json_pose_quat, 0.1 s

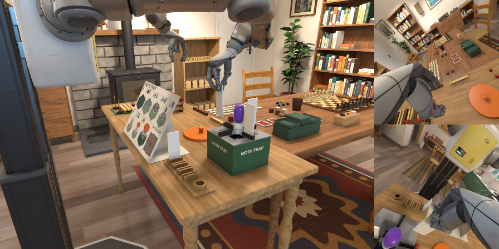R 563 -72 301, -1 1 -100, -99 15 1, 1, tips 17 40 135, 25 55 136, 7 58 135, -11 44 68. L 555 298 382, 0 0 -100, -97 -26 0, 47, tips 13 -19 134, 25 -82 135, 6 -82 135, -11 -44 71. Base. Camera 53 -857 487, 40 85 -34, 90 -43 -2
{"right": {"position": [0.563, -0.072, 0.301], "rotation": [0.000, -0.651, 0.759, 0.005], "gripper": 0.001, "thumb": [0.017, 0.040, 0.135], "index": [0.025, 0.055, 0.136], "middle": [0.007, 0.058, 0.135], "ring": [-0.011, 0.044, 0.068]}, "left": {"position": [0.555, 0.298, 0.382], "rotation": [0.002, -0.793, 0.610, -0.002], "gripper": 0.047, "thumb": [0.013, -0.019, 0.134], "index": [0.025, -0.082, 0.135], "middle": [0.006, -0.082, 0.135], "ring": [-0.011, -0.044, 0.071]}, "base": [0.000, 0.000, 0.000]}

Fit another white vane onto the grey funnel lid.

{"right": {"position": [0.606, -0.069, 0.294], "rotation": [-0.035, -0.711, 0.702, -0.016], "gripper": 0.000, "thumb": [0.017, 0.046, 0.133], "index": [0.026, 0.057, 0.136], "middle": [0.007, 0.057, 0.134]}, "left": {"position": [0.554, 0.298, 0.382], "index": [0.026, -0.083, 0.135], "middle": [0.007, -0.083, 0.135]}}
